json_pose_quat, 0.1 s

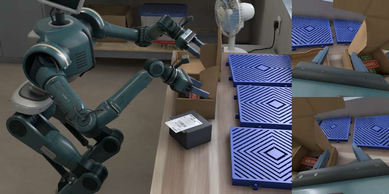R 641 -174 166, 78 35 -52, 41 -91 0, 72. L 604 166 161, 83 -17 -52, -20 -98 0, 72. Base. Camera 780 -1599 948, -21 84 -50, 97 23 -2
{"right": {"position": [0.641, -0.174, 0.166], "rotation": [0.103, -0.852, -0.183, -0.479], "gripper": 0.072}, "left": {"position": [0.604, 0.166, 0.161], "rotation": [0.048, 0.869, -0.089, 0.485], "gripper": 0.072}, "base": [0.000, 0.000, 0.000]}

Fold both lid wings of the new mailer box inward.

{"right": {"position": [0.641, -0.166, 0.175], "rotation": [0.133, -0.833, -0.225, -0.489]}, "left": {"position": [0.604, 0.158, 0.170], "rotation": [0.078, 0.853, -0.132, 0.498]}}
